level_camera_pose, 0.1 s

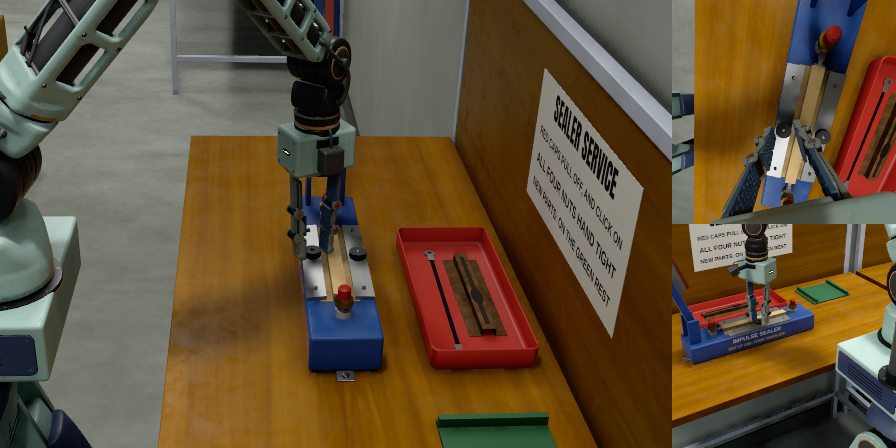R -4 708 1269, 0 100 0, 86 0 52, 33. Base. Camera 806, 2 47 88, 100 -4 0
R499677567500600500586500552033 B500500500

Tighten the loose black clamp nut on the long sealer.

R499677567500600500550500587033
